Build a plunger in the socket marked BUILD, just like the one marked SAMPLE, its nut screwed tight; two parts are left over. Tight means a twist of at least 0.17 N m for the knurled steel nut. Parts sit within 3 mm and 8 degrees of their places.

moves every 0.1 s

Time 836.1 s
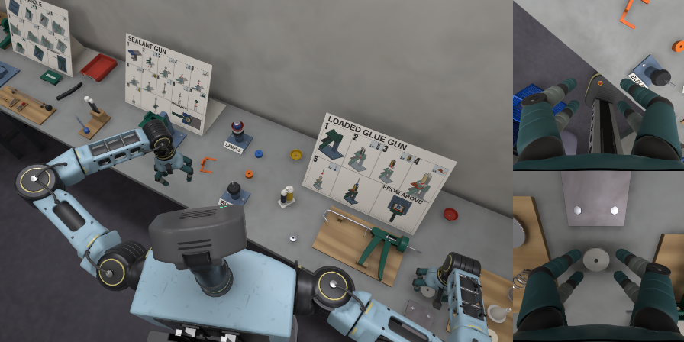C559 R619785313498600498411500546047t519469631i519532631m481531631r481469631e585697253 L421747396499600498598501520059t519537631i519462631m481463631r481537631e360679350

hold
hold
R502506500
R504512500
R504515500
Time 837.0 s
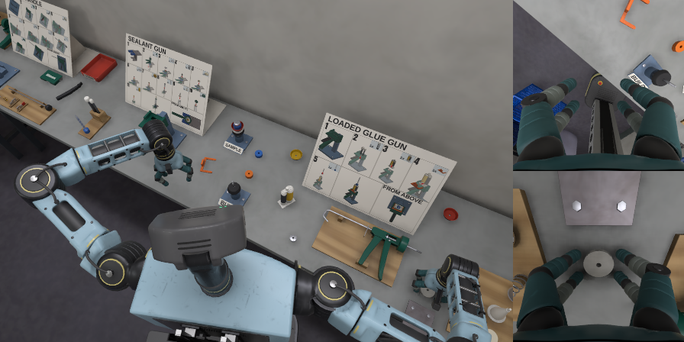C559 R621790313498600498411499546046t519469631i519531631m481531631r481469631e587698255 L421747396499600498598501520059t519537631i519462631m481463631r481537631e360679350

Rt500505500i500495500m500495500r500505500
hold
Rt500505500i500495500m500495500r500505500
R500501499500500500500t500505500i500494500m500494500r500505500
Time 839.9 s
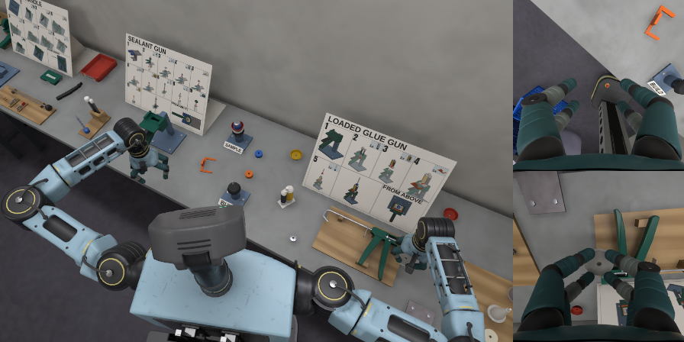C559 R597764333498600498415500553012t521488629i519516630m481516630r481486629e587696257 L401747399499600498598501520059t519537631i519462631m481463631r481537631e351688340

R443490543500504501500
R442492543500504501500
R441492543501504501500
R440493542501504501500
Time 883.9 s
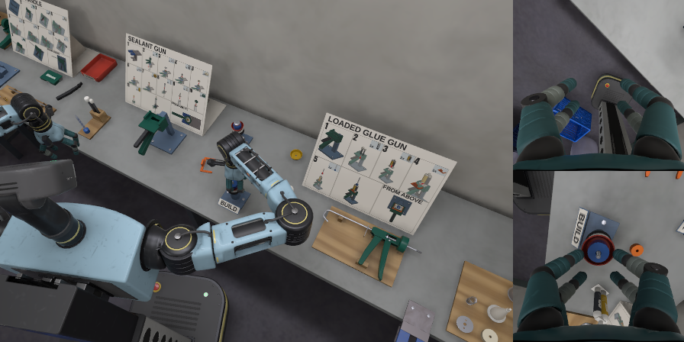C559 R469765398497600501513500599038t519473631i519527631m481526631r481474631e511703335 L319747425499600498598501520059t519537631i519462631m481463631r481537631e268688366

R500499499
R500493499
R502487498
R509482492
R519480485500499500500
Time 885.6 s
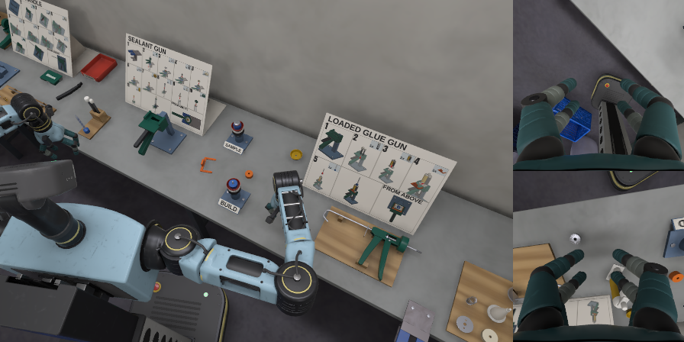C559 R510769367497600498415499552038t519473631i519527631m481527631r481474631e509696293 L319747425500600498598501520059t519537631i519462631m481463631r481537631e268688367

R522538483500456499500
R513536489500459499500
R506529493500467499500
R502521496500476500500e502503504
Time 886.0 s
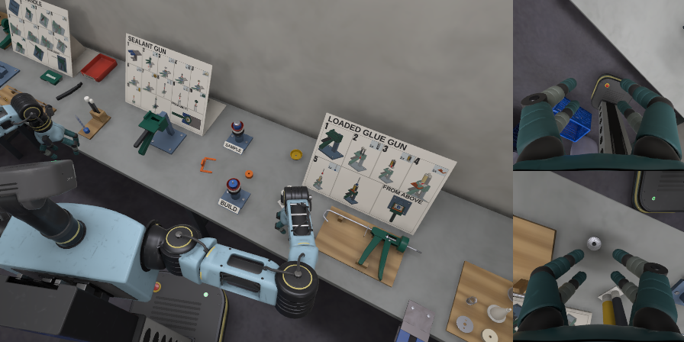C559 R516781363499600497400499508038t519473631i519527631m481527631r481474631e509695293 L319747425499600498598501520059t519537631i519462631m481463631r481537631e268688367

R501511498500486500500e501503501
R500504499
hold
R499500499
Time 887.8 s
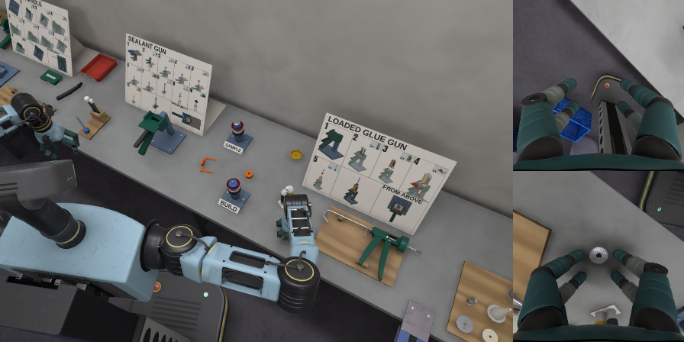C559 R517790362500600498400500496038t519473631i519527631m481526631r481474631e510697296 L319747425499600498598501520059t519537631i519462631m481463631r481537631e268688367

Rt500511500i500488500m500489500r500511500
Rt500502500i500496499m500496499r500504499
Rt500504498i500492497m500492497r500507497
Rt500508496i500486494m500488495r500512495
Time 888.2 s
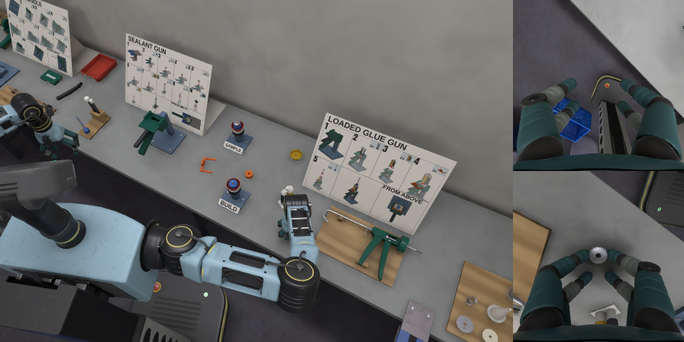C559 R517790362500600498400500496022t519481631i519519631m481516630r481484630e510697296 L319747425499600498598501520059t519537631i519462631m481463631r481537631e268688367

Rt500510497i500486495m500488496
Ri500485495m500491497r500509497
Rt500509498
Rt500509497
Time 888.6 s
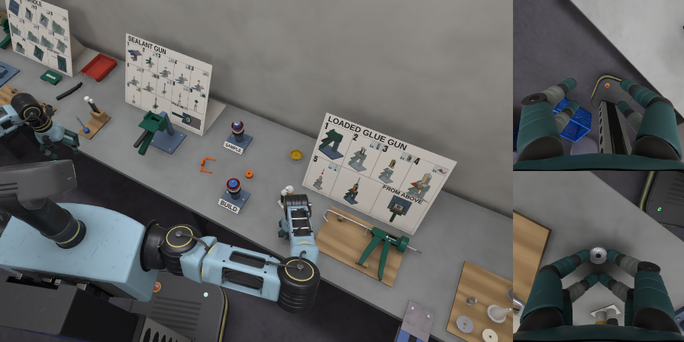C559 R517790362500600498400500496019t519482630i519517630m481506627r481493627e510697296 L319747425499600498598501520059t519537631i519462631m481463631r481537631e268688367

hold
hold
R499497499
R499494499
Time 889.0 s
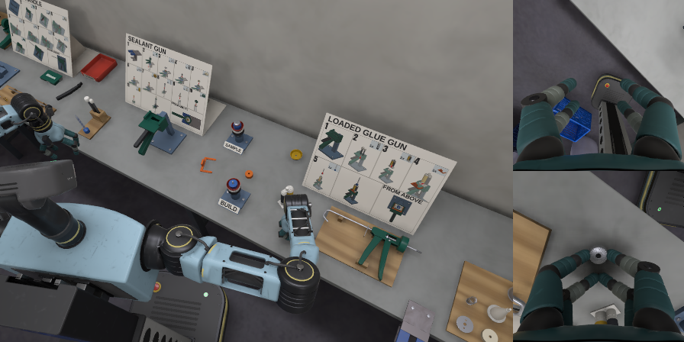C559 R517790362500600498400500496019t519482630i519518631m481507627r481493627e510697296 L319747425499600498598501520059t519537631i519462631m481463631r481537631e268688367

R499489500
R498484500500499500500
R498478501500496500500
R496474502500492500500
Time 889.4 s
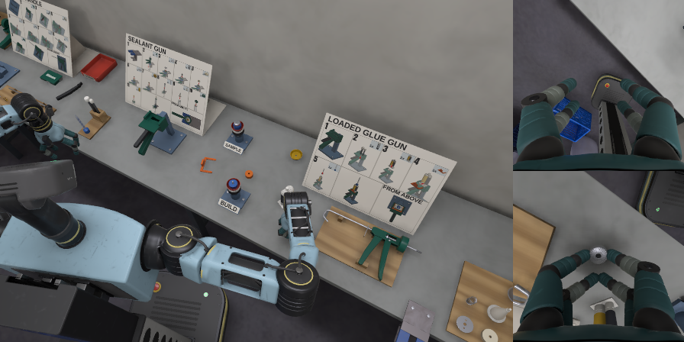C559 R517786362500600498400500495019t519482630i519518631m481506627r481493627e510696294 L319747425499600498598501520059t519537631i519462631m481463631r481537631e268688367

R494471503500486500500
R491471505499481500500
R488471506499478500500
R485473508500476500500
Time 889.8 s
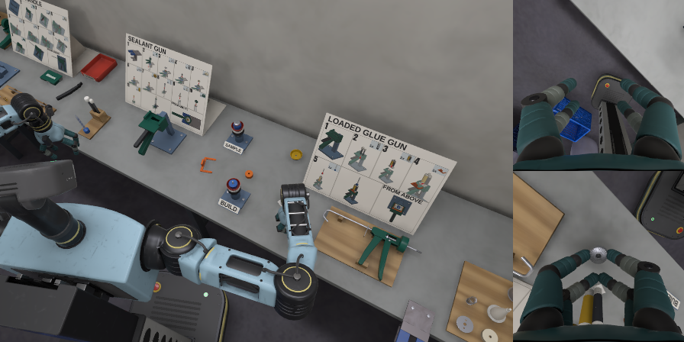C559 R514776364500600497403500475019t519483630i519518631m481506627r481493627e509695292 L319747425499600498598501520059t519537631i519462631m481463631r481537631e268688367

R482475509500476500500e501504502
R480477510500476501500
R478479511500476501500
R477481512500476500500
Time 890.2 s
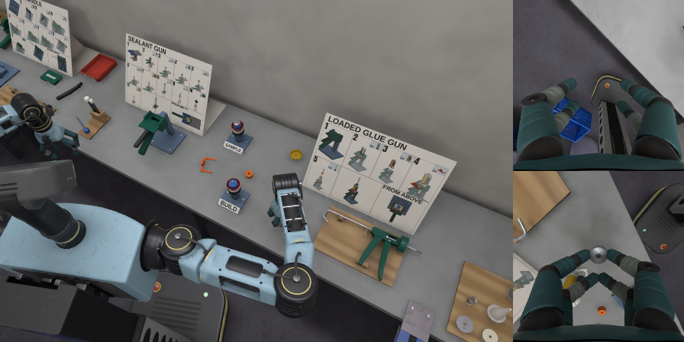C559 R508768368501600498414499450019t519483630i519518631m481506627r481493627e509696293 L319747425499600498598501520059t519537631i519462631m481463631r481537631e269688367

R476483512500476500500
R476484513500476500500
R475486513500476500500
R475488514500476500500
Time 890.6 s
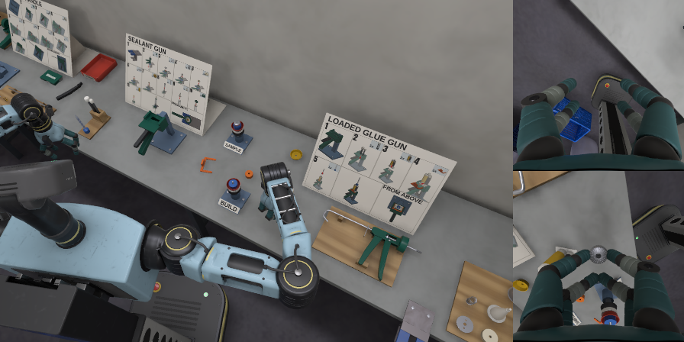C559 R500762373502600498431500428019t519483630i519518631m481506627r481493627e511696297 L319747425499600498598501520059t519537631i519462631m481463631r481537631e268688367

R474489514500476500500
R474490514500476501500
R473490514500476501500
R473490514500476500500
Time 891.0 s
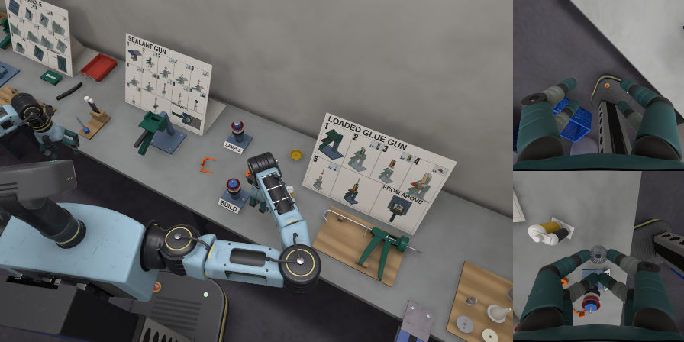C559 R491759379502600498454499411019t519483630i519518631m481506627r481493627e513697305 L319747425499600498598501520059t519537631i519462631m481463631r481537631e268688367

R473491515500476500500
R473492515500476500500
R473492515500476501500
R473492514500476501500
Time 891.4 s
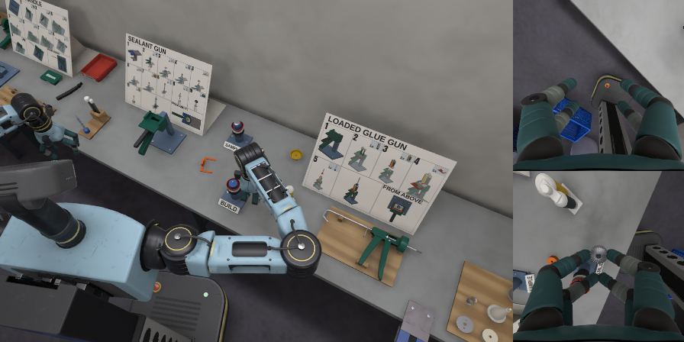C559 R484757384503600498477499403019t519483630i519518631m481506627r481493627e514699314 L319747425499600498598501520059t519537631i519462631m481463631r481537631e268688367

R473492515501477500500
R472493515501477500500
R472494515501476500500
R472494515500476501500e496500531
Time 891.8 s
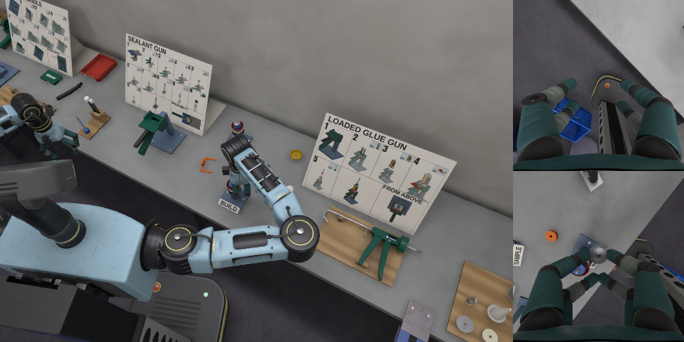C559 R473754390503600499507499400019t519483630i519518631m481506627r481493627e513700324 L319747425499600498598501520059t519537631i519462631m481463631r481537631e268688367

R473495515500477500500
R473496515500478500500
R474501514500482500500
R477505513501487501500
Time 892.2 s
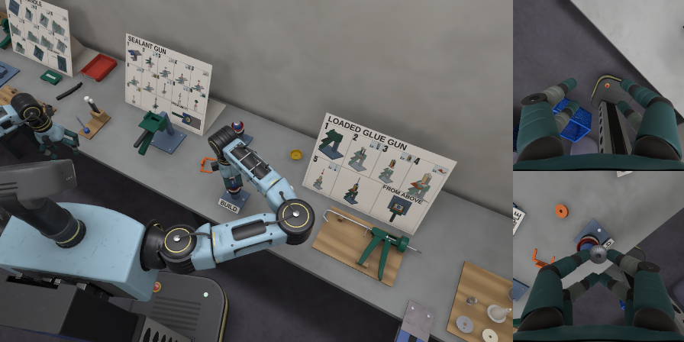C559 R464753396503600500532499405019t519483630i519518631m481506627r481493627e511700335 L319747425499600498598501520059t519537631i519462631m481463631r481537631e268688367

R484511509
R491515504501497500500
R497515500
R499512499
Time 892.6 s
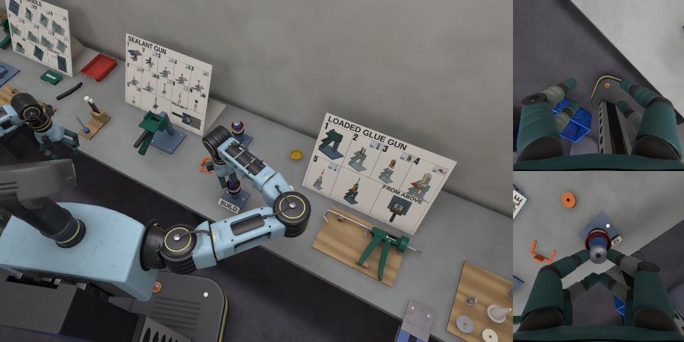C559 R460757398503600500538499408019t519483630i519518631m481506627r481493627e510702339 L319747425499600498598501520059t519537631i519462631m481463631r481537631e268688366

hold
hold
hold
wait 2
R500501499
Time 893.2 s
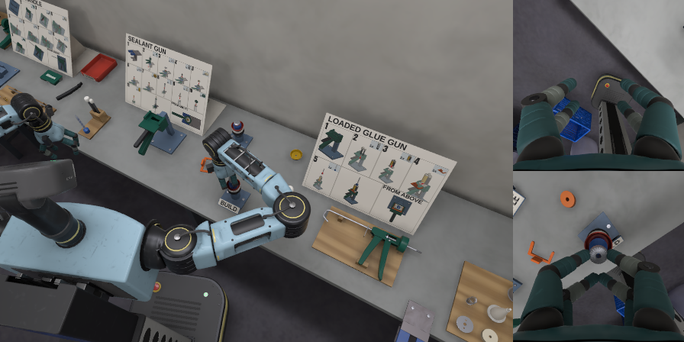C559 R460759398503600500538499408019t519483630i519518631m481506627r481493627e510703339 L319747425500600498598501520059t519537631i519462631m481463631r481537631e268688366

R500502499
R500504499
R500505499
R500505499
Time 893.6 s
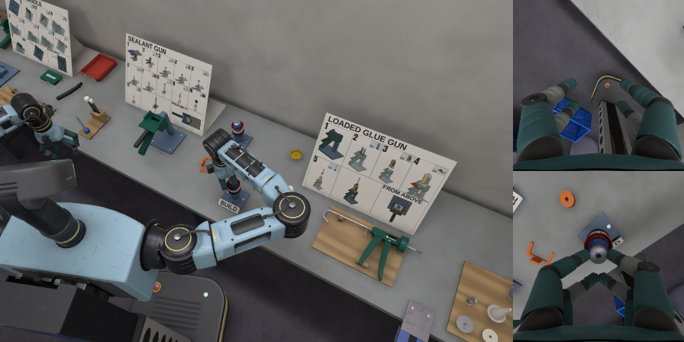C559 R460760398503600500538499408019t519483630i519518631m481506627r481493627e510703339 L319747425499600498598501520059t519537631i519462631m481463631r481537631e268688366

R500505499
R500505499
R500505498
hold
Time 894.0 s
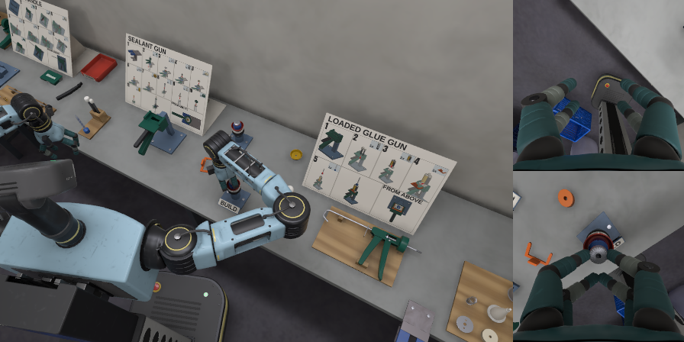C559 R460762398503600500538499408019t519483630i519518631m481506627r481493627e510703339 L319747425499600498598501520059t519537631i519462631m481463631r481537631e268688366

hold
R500500499
hold
hold
R499500501500510500500
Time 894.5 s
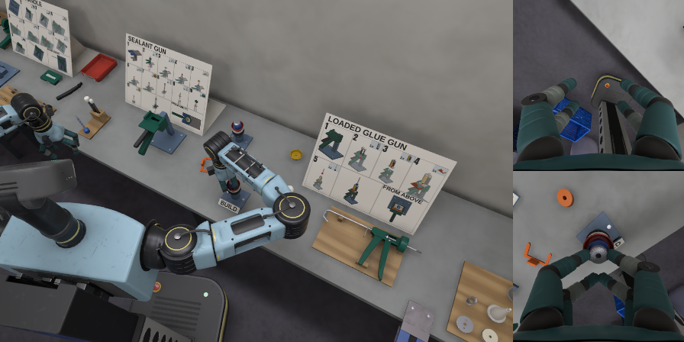C559 R460763398503600500538499408019t519483630i519518631m481506627r481493627e510704339 L319747425499600498598501520059t519537631i519462631m481463631r481537631e268688366

R499500503500523500500
R499500506500543500500
R500500508500559500500
R502500509500570500500e497500507
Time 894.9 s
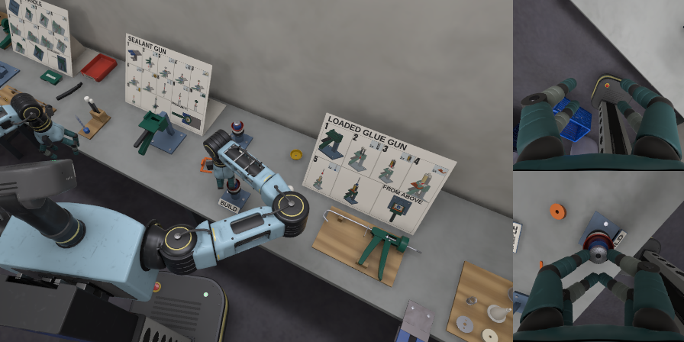C559 R460763400503600499499499400019t519483630i519518631m481506627r481493627e509704341 L319747425500600498598501520059t519537631i519462631m481463631r481537631e268688366

R503501510500574500500e497499507
R506501509500576500500
R507501508500576500500
R509500506501576500500
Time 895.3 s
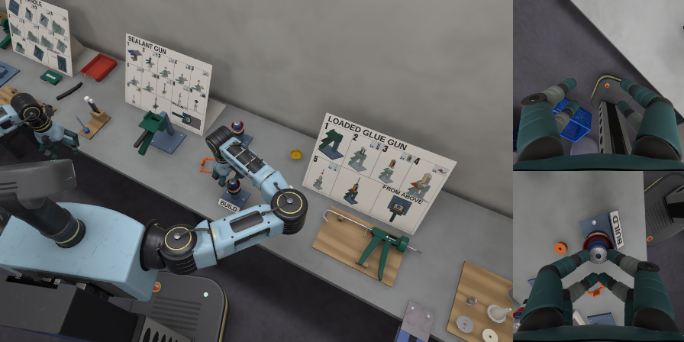C559 R462763403501600497423499436019t519483630i519517631m481506627r481493627e508704342 L319747425500600498598501520059t519537631i519462631m481463631r481537631e268688366

R510500503501576500500
R512500501500577500500
R512501498500577500500e503497494
R511501496500576500500
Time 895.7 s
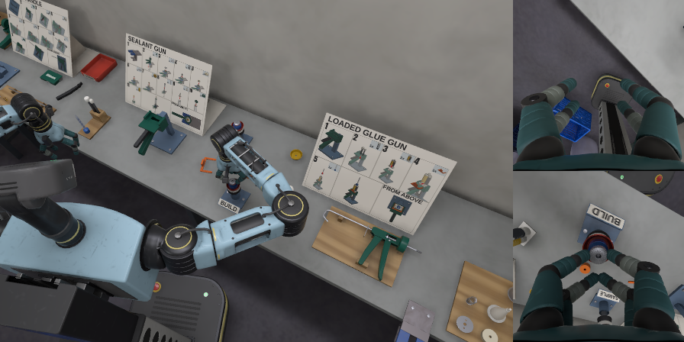C559 R466763404499600497402499519019t519483630i519517631m481506627r481493627e509705341 L319747425500600498598501520059t519537631i519462631m481463631r481537631e268688366

R510500493500576500500
R509500491500576500500
R507500490500577500500
R505500489500576500500
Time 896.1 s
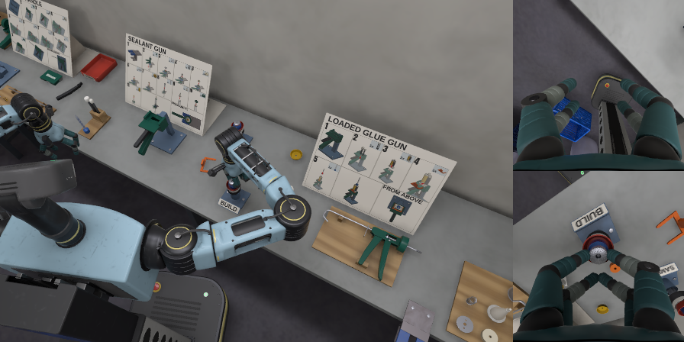C559 R469763401497600499452499588019t519483630i519517631m481506627r481493627e510704337 L319747425500600498598501520059t519537631i519462631m481463631r481537631e268688366

R503501488500576500500
R500500487500576500500
R498501488500577500500e502498494
R495500489500577500500
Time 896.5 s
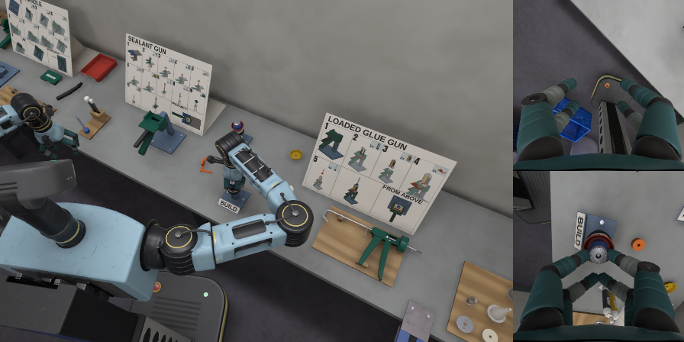C559 R469763397497600501526499596019t519483630i519517631m481506627r481493627e511704334 L319747425500600498598501520059t519537631i519462631m481463631r481537631e268688366

R493500490500577500500
R491500492500576500500
R490500494500576500500
R489500496500576500500
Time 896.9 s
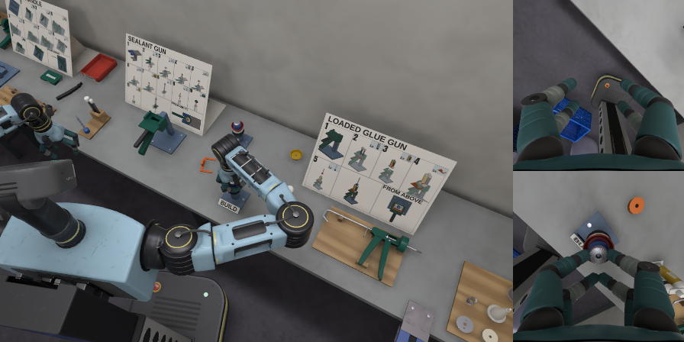C559 R465763395500600503595499531019t519483630i519517631m481506627r481493627e511705334 L319747425499600498598501520059t519537631i519462631m481463631r481537631e268688367

R489501498500574500500t500506498i500488496m500498499e497502508
R491501500500562500500t500502500i500496499m500499500r500501500e498500507
R493501501500544500500t500499500i500501500m500501500r500499500
R497500499500517501500t500497500i500503500m500503500r500497500
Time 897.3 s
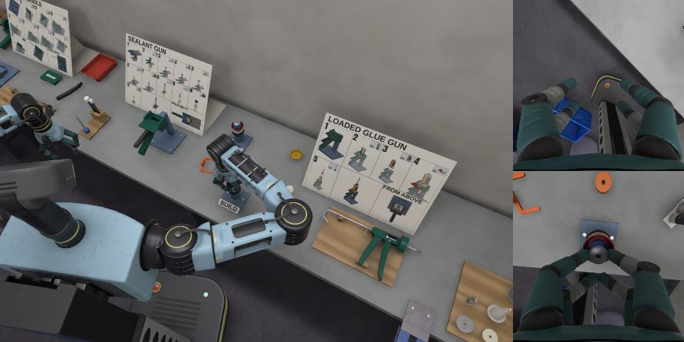C559 R462763395502600502593499464020t518482630i519518631m481507627r481493627e511705336 L319747425500600498598501520059t519537631i519462631m481463631r481537631e268688367

R501500498500491501500t500495500i500505500m500505500r500495500
R506500497500464500500
R509499497500445500500t500498500m500508502r500493502
R511499499500433500500i500502500m500510503r500491503
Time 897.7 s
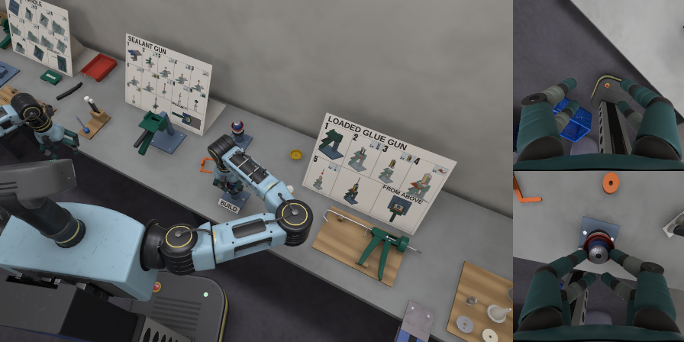C559 R463764395501600503599499485030t518477630i519523631m481512627r481488627e511705334 L319747425499600498598501520059t519537631i519462631m481463631r481537631e268688366

R511499501500429500500t500499500m500510503r500490503
R511500504500427500500m500508502r500492502
R510500505500427500500
R508499507500427500500m500503501r500497501e499497504
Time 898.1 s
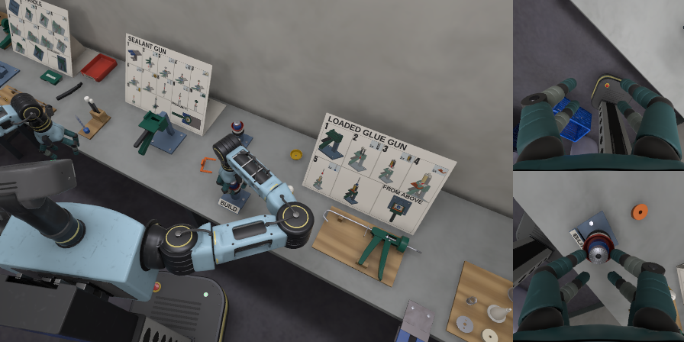C559 R467764395499600502578500563031t518476630i519524631m481522630r481478630e511705333 L319747425500600498598501520059t519537631i519462631m481463631r481537631e268688366

R506499509500427500500t500500501r500498501e499498505
R504499510500427500500e498497508
R502499511500427500500m500501500
R499499511501427500500
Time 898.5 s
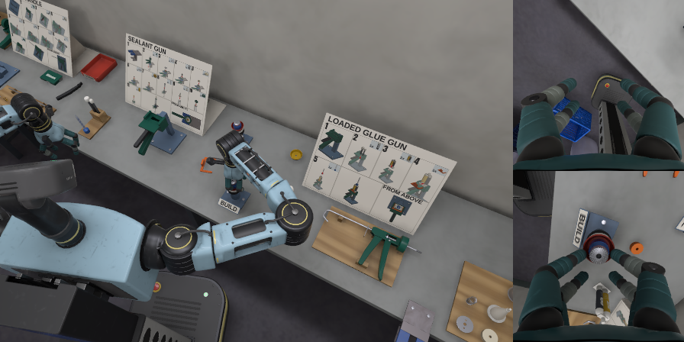C559 R469763398497600500505500600032t518476631i519524631m481524631r481476631e511704335 L319747425499600498598501520059t519537631i519462631m481463631r481537631e268688366

R497499510501427500500
R494500509501427500500
R492500508500427500500
R491500506500427500500
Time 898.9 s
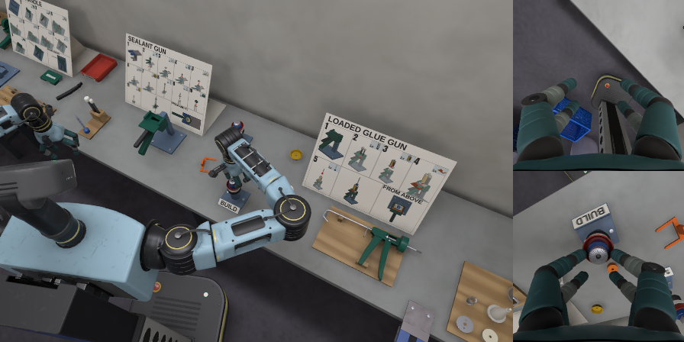C559 R468763402497600499429499570032t518476631i519524631m481524631r481476631e510705339 L319747425499600498598501520059t519537631i519462631m481463631r481537631e268688366

R489499504500427500500e496500510
R489499502501427500500e496499509
R488499499501427500500e497498507
R489500496500427500500e498499505
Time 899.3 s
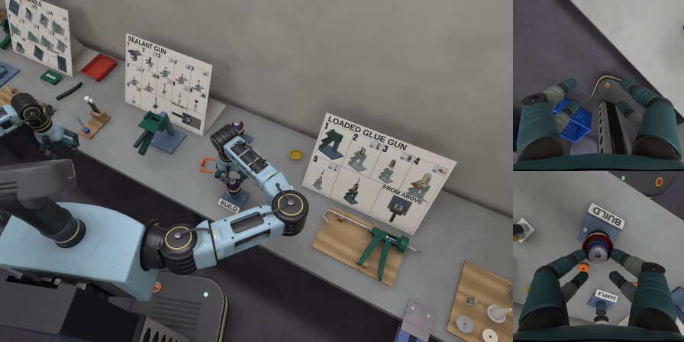C559 R465763404499600497400499493032t518476631i519524631m481524631r481476631e509705341 L319747425499600498598501520059t519537631i519462631m481463631r481537631e268688366

R489500494500427500500e498498505
R491500493500427500500
R492499491500427500500
R495499489500427500500
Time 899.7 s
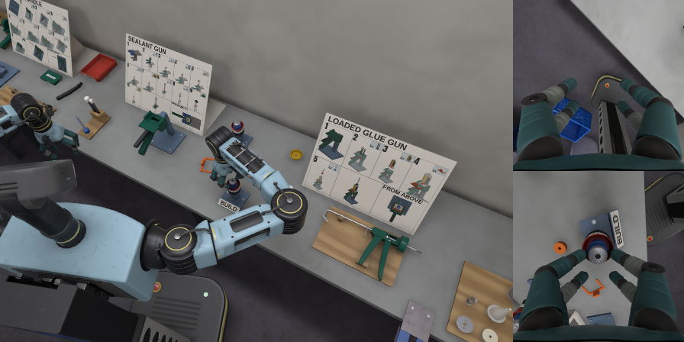C559 R461763403502600498439499421032t518476631i519524631m481524631r481476631e508704342 L319747425499600498598501520059t519537631i519462631m481463631r481537631e268688366

R497499488500427500500
R499499487500427500500
R501499488500429500500t500506500i500495500m500495500r500505500
R502500490500441500500m500490500e503495494
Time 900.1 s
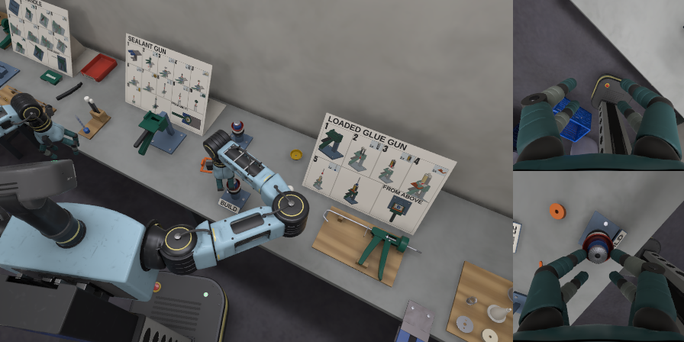C559 R460763399503600500518499402030t518477631i519523631m481523631r481477631e509704340 L319747425500600498598501520059t519537631i519462631m481463631r481537631e268688366

R502500492500457500500t500506500m500496500r500505500e503496494
R502500495500475500500t500501500i500495500m500495500r500505500
Ri500495500m500497500r500505500
Rt500505498i500495498m500495498r500505498
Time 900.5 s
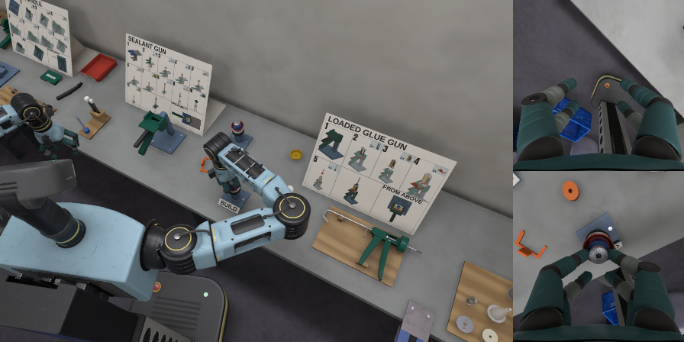C559 R460763397503600501554499416022t518481632i519519631m481517631r481483631e510703339 L319747425500600498598501520059t519537631i519462631m481463631r481537631e268688366

Rt500510496i500491496m500490496r500509496
Rt500513495i500486494m500486494r500512494
Rt500511496
Ri500484495m500493498r500506498
